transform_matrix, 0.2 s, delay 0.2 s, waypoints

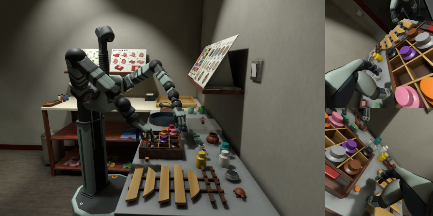R 538 -291 906, 0 -1 -100, 97 24 0, 45, tips 13 10 104, 20 68 105, 6 69 106, -8 34 55. L 609 -33 911, 10 -11 -99, -70 70 -15, 48, tips 13 -9 105, 20 -69 106, 5 -69 105, -8 -35 53. Base. Camera 967 -995 1282, -42 87 -25, 90 44 1
right matrix: -0.236 0.972 -0.003 0.538 0.972 0.236 -0.009 -0.291 -0.008 -0.005 -1.000 0.906; gripper: 0.045; thumb: 0.013 0.010 0.104; index: 0.020 0.068 0.105; middle: 0.006 0.069 0.106; ring: -0.008 0.034 0.055
left matrix: -0.711 -0.696 0.102 0.609 -0.704 0.702 -0.107 -0.033 0.002 -0.148 -0.989 0.911; gripper: 0.048; thumb: 0.013 -0.009 0.105; index: 0.020 -0.069 0.106; middle: 0.005 -0.069 0.105; ring: -0.008 -0.035 0.053
base: 0.000 0.000 0.000

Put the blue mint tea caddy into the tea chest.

right matrix: -0.236 0.972 -0.002 0.538 0.972 0.236 -0.009 -0.291 -0.008 -0.004 -1.000 0.906; gripper: 0.046; middle: 0.006 0.069 0.105; ring: -0.008 0.034 0.056
left matrix: -0.700 -0.704 0.120 0.598 -0.714 0.688 -0.126 0.018 0.006 -0.174 -0.985 0.910; thumb: 0.013 -0.008 0.105; middle: 0.005 -0.069 0.106; ring: -0.009 -0.034 0.055
base: 0.000 0.000 -0.001
